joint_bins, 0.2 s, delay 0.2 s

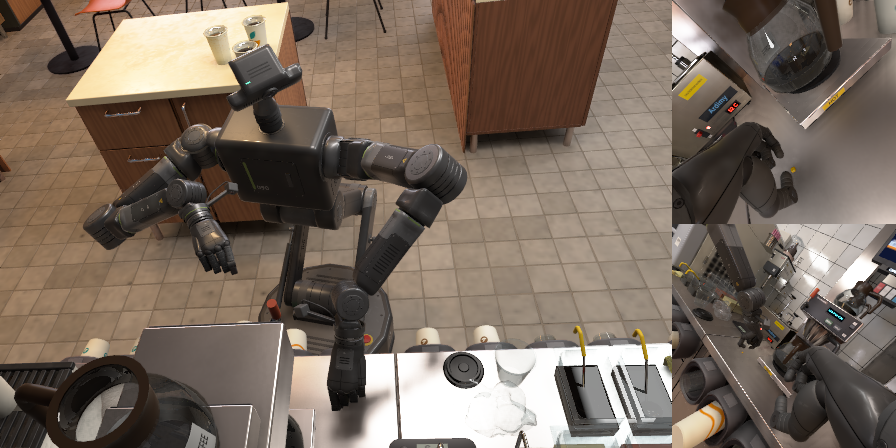R joints 78 36 -57 139 43 -71 51, 414 14 168, 35 35 -87, 61 61 50, 12, tips 17 28 107, 18 66 108, 6 43 75, -10 40 66, -21 39 59. L joints -42 135 30 102 -107 35 -111, 577 305 27, 0 0 -100, -100 -8 0, 11, tips 17 -29 106, 17 -65 108, 6 -43 74, -10 -40 66, -22 -39 60. Torso joints 198. Camera 1057 552 1071, -65 -27 -71, -27 96 -12

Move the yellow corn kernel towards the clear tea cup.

128 128 128 128 128 128 128 32 128 128 128 128 128 128 128 128 128 128 128 128 128 128 128 126 128 128 128 126 127 130 28 128 128 128 128 128 128 128 128 128 128 128 128 128 128 128 128
